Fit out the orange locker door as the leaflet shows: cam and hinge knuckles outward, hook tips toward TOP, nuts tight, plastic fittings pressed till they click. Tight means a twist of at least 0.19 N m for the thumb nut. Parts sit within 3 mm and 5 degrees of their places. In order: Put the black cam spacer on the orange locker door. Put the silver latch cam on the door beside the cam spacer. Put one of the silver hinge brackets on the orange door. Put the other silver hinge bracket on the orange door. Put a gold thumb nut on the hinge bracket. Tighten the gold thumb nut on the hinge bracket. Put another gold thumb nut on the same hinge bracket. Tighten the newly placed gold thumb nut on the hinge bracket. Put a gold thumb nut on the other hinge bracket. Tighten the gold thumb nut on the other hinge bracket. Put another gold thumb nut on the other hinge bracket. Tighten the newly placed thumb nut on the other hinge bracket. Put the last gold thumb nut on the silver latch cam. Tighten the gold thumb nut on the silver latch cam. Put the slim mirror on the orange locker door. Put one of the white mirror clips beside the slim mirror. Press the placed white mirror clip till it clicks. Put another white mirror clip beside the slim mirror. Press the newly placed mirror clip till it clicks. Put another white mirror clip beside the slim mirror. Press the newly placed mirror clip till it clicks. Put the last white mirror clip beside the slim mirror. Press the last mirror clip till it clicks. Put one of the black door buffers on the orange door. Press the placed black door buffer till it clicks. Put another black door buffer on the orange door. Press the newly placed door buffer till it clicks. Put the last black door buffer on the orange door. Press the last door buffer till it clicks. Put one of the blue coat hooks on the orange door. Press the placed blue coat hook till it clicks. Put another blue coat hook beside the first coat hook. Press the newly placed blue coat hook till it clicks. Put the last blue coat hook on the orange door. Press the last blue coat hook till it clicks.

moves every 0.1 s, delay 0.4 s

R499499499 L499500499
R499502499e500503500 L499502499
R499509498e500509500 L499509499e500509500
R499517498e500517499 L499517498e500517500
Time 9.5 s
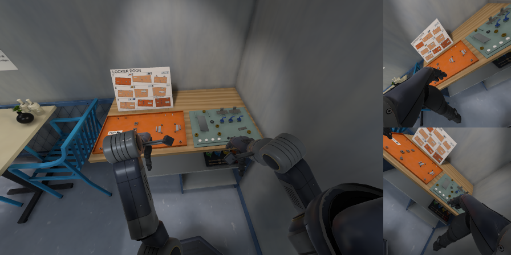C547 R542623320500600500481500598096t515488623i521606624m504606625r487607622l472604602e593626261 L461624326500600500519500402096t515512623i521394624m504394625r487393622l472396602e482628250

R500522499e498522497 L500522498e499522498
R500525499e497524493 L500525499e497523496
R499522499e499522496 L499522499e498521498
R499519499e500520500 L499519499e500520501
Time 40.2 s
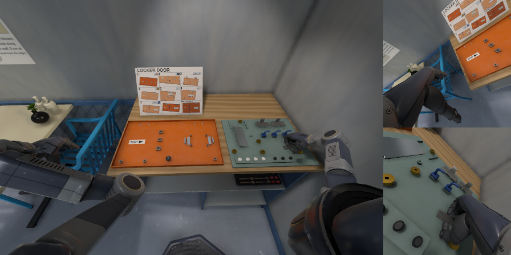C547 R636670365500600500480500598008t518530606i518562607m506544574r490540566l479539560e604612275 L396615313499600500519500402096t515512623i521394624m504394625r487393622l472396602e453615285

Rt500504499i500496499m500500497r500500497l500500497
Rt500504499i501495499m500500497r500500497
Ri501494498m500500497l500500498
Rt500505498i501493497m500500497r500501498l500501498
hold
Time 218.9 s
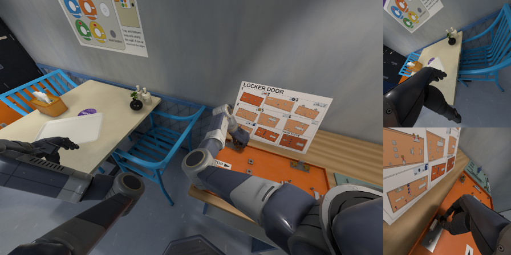C547 R565662366501600501593500463000t515536625i516558625m506544575r490540566l478539560e510603299 L396615314500600500519500402096t515512623i521394624m504394625r487393622l472396602e453615286

hold
hold
R501500499500477501500
R501495500500454501500e459518464
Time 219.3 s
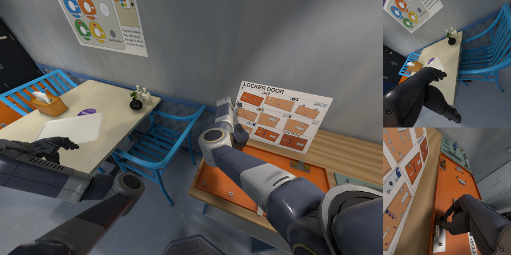C547 R564662366500600500572500430000t514536625i516558625m506544575r490540566l478539560e521594312 L396615313499600500519500402096t515512623i521394624m504394625r487393622l472396602e453615286

R500495500500444499500e459521455
R500496499500443499500
R501497499501447499500
R502498499501451499500i500499500
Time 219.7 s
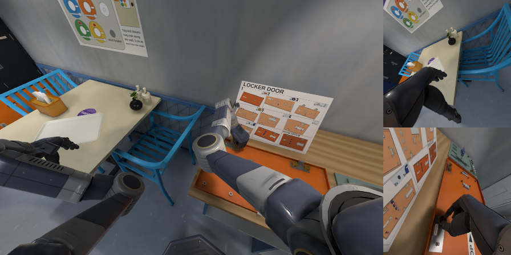C547 R564661366499600500591501458001t515535624i516558625m506544575r490540566l478539560e511598304 L396615313499600500519500402096t515512623i521394624m504394625r487393622l472396602e453614285

R502500499500454500500i500499500e500520476
R501500499500455500500i500499500
R500499500500456499500i500501500
R500499499500456500500i500501500
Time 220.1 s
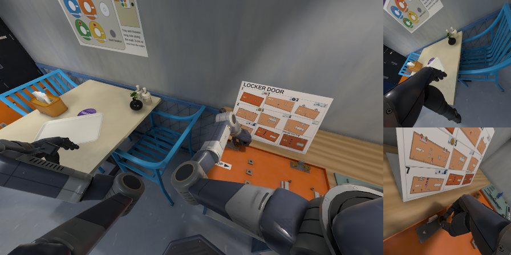C547 R564660366499600500596501529001t515535624i516558625m506544575r490540566l478539560e503605290 L396615313499600500519500402096t515512623i521394624m504394625r487393622l472396602e453615285

R500500499500455500500
R500501500501459500500
R500507499501476501500
R499510498500498501500
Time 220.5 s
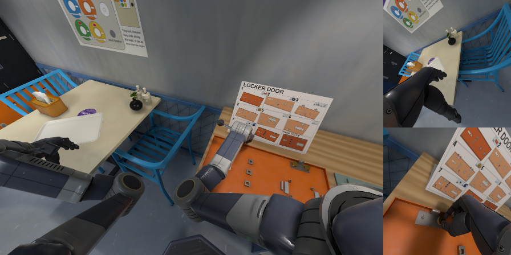C547 R565660366500600499556500583000t515535624i516558625m506544575r490540566l478539560e504613282 L396615313499600500519500402096t515512623i521394624m504394625r487393622l472396602e453615285

R499507498499523501500
R499505497499540501500e471479499
R499505497499544501500t500500501e470473503
R499505498499543501500e478475508
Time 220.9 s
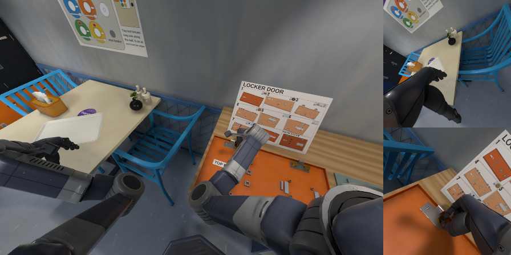C547 R565662366501600501516499599000t515535624i516558625m506544575r490540566l478539560e514621281 L396615313499600500519500402096t515512623i521394624m504394625r487393622l472396602e453615285

R499506498498542501500
R499506498498543501500
R499505498499545500500t501499500
R500506499499548500500
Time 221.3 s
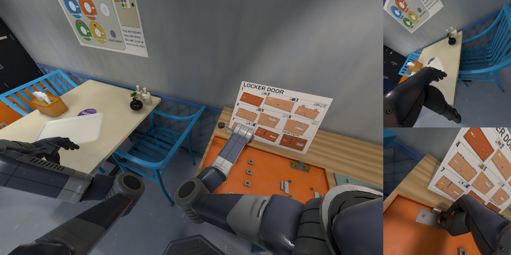C547 R565662366500600501570499571000t514536624i516558625m506544575r490540566l478539560e503612282 L396615314500600500519500402096t515512623i521394624m504394625r487393622l472396602e454615286

R500506499499553500500t502499500
R500505499499557501500e531476548
R500505499499559501500i499500501e543472552
R500503499499550500500e545476543
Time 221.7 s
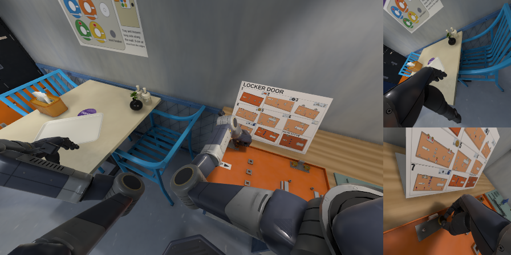C547 R565662366500600501599500512000t514536624i516558625m506544575r490540566l478539560e504605291 L396615314499600500519500402096t515512623i521394624m504394625r487393622l472396602e453615286

R500498500499527500500
R501495500500499501500
R501495499501470501500
R499496498501450500500t499500500e458521459
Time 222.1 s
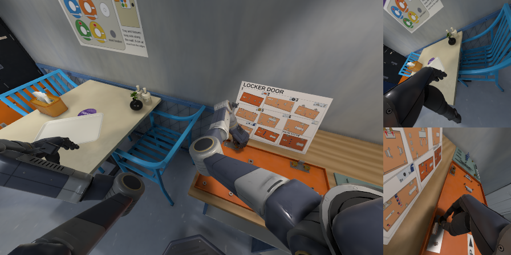C547 R565662366500600500581500441000t515535624i516557626m506544575r490540566l478539560e515597307 L396615314500600500519500402096t515512623i521394624m504394625r487393622l472396602e453615286

R499497498500443499500i500500499e463522454
R501498499500443499500
R502499500500448499500
R502500499500453500500e493519472
